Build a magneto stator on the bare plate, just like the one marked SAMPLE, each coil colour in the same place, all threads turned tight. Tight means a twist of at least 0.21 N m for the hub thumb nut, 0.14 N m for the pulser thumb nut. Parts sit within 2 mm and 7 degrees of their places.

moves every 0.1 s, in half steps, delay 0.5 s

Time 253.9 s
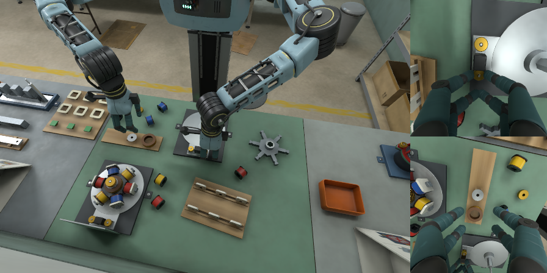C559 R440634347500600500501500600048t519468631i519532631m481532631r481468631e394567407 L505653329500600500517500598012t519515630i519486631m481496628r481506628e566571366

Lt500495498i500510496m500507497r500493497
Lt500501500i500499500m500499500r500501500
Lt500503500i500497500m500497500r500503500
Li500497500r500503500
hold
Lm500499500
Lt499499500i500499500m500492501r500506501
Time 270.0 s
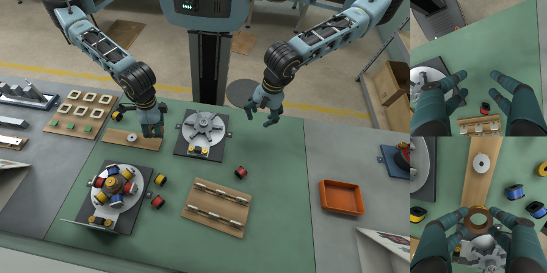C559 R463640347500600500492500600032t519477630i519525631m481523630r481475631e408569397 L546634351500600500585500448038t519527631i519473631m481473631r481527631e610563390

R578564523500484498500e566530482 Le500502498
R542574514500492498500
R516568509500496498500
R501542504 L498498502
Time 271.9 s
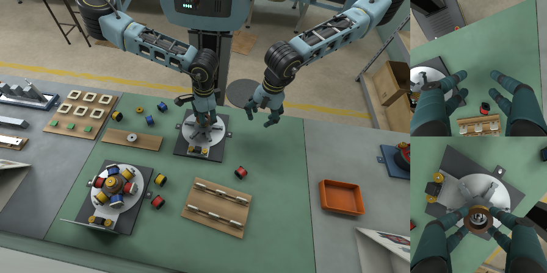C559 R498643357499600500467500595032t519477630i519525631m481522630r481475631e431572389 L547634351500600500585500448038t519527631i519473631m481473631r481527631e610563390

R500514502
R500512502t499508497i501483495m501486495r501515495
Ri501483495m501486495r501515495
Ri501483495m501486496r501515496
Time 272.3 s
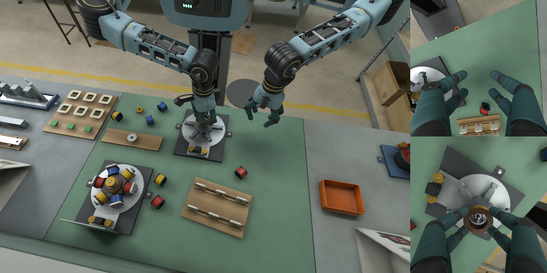C559 R499644357499600500467500595032t520477631i519525631m481522630r481475631e431573389 L547634351500600500585500448038t519527631i519473631m481473631r481527631e610563390

R498498502i501483495m501486496r501515496
Ri501483495m501486496r501515496
Ri501483495m501486495r501515496
R498502502i501483495m501486495r501515496
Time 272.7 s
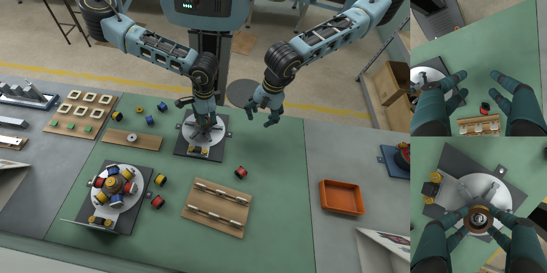C559 R499646357499600500467500595032t519477630i519525631m481522630r481475631e431574389 L547634351500600500585500448038t519527631i519473631m481473631r481527631e610563390

R498508502i502483495m501486495r502515496
R498514502i502483495m502486495r502515496
R498514502i502483495m502487495r502515496
R498512502i502483495m502487496r502515496
Ri502483495m502487496r502515496
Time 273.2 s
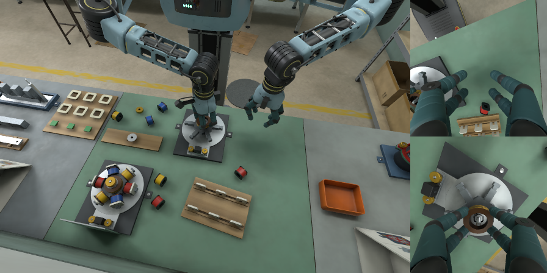C559 R499646357499600500467500595032t519476630i519525631m481522630r481475631e431574389 L547634351500600500585500448038t519527631i519473631m481473631r481527631e610563390

Ri502483495m502486496r502515496
Ri502483495m502486496r502515496
Ri502483495m502486495r502515496
Ri502483495m502486495r502515496
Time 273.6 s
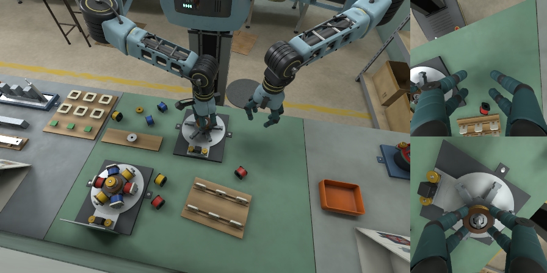C559 R499648357499600500467500595032t519476630i519525631m481522630r481475631e432575389 L547634351500600500585500448038t519527631i519473631m481473631r481527631e610563390

Ri502483495m502486495r502515496
Ri502483495m502486495r502515496
Rt499506499i501487497m501490497r501512497
Rt500502499i500496499m500497499r500504499
Rt500499500i500501500m500501500r500499500
Rt500497500i500503500m500503500r500497500
Rt500495500i500505500m500505500r500495500
Rt499493500i500506500m500509500r500494500
Rt499495501
R498500502i500502500
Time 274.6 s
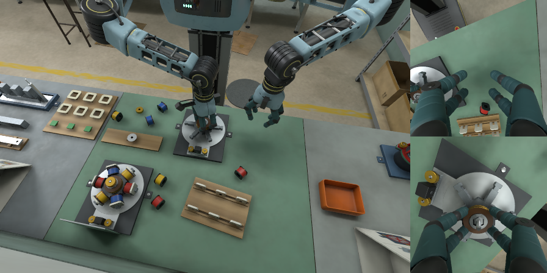C559 R499649357499600500467500595034t519476630i519526631m481523630r481474631e432575389 L547634351500600500585500448038t519527631i519473631m481473631r481527631e610563390

R498494502r500499500
R494468501500502500500
R484438499500506500500t500506500i500494500m500494500r500506500
R450416494500524500500t500501500i500498500m500498500r500502500e450456506
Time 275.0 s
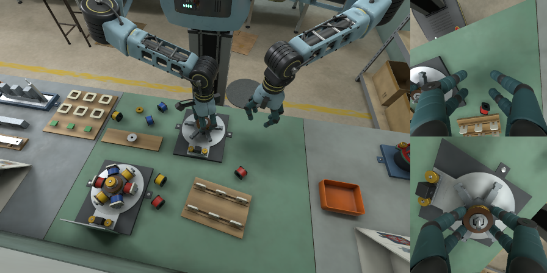C559 R499649357499600500467500595043t519471630i519530631m481528631r481470631e432575389 L547634351500600500585500448038t519527631i519473631m481473631r481527631e610563390

R410414488500542500500t500505499i500492499m500492499r500508499e422450518 Le498498498
R372436481500560500500t500505500i500495500m500496500r500505500e398460531
R346464476502570500500m500496500e392476541
R336494475502576500500t500504501i500496501m500497501r500504501
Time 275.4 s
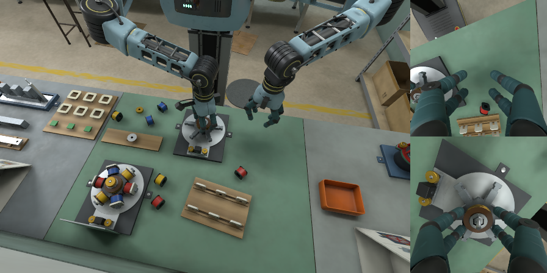C559 R499647357499600500468500595048t518468631i519532631m481532631r481468631e432575389 L547634351500600500585500448038t519527631i519473631m481473631r481527631e610563390

R332514475502576500500t500503500m500496500r500504500
R332532475500576500500i500498500m500498500r500502500
R334546477500574500500t500507498i500491497m500492498r500508498
R345558481500570500500t500502500i500496499m500498500r500503500e435522552
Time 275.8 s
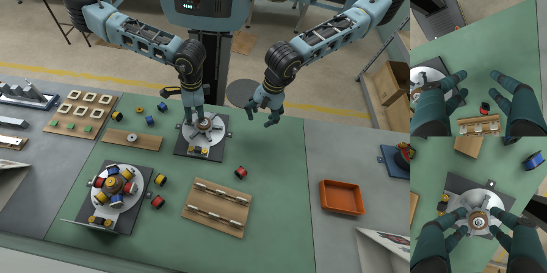C559 R487635355499600499486501599036t518473631i519526631m481526630r481474630e421567391 L547634351500600500585500448038t519527631i519473631m481473631r481527631e610563390

R362564483500562502500t500499500i500501500r500500501e457522537
R400564488500544502500m500502501r500497501
R438558494500528502500i500503501
R471540498
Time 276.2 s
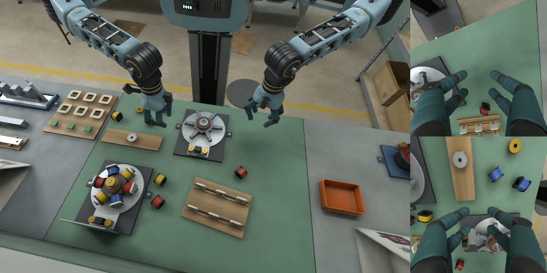C559 R460635350500600500529500596029t518477631i519523631m481523631r481477631e403568400 L546634351500600501585500448038t519527631i519473631m481473631r481527631e610563390

hold
hold
hold
hold
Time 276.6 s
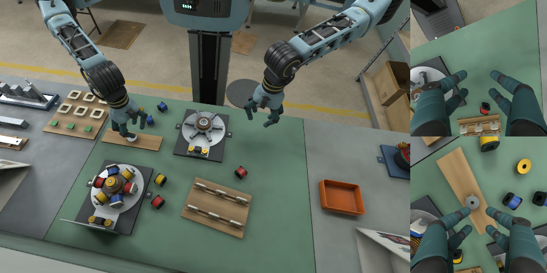C559 R435646347501600500562499578026t518478631i519521631m481521631r481479631e393572408 L546634351500600500585500448038t519527631i519473631m481473631r481527631e610563390

hold
hold
R502498502
hold
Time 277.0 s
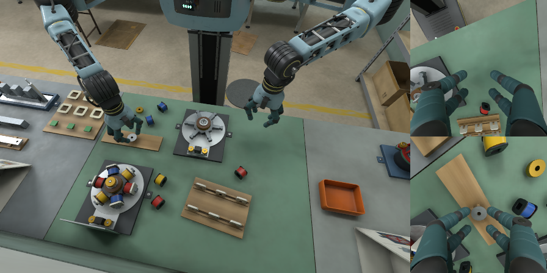C559 R433650346500600500565500576027t518478631i519522631m481521631r481478631e393574408 L546634351500600500585500448038t519527631i519473631m481473631r481527631e610563390

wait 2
R501510504
R499522504
R499532504
R499534504498500500500
R501526504
R500518502
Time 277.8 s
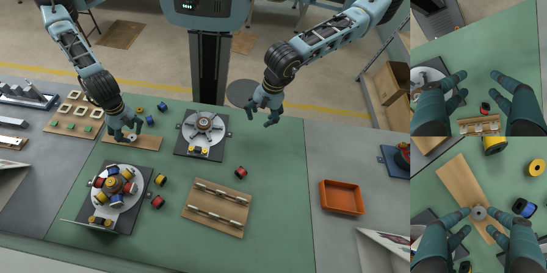C559 R433650346500600500565500576027t518478631i519522631m481521631r481478631e393574408 L546634351500600500585500448038t519527631i519473631m481473631r481527631e610563390

hold
R498504502
R498502502
Rt500504500i500495500m500496500r500505500
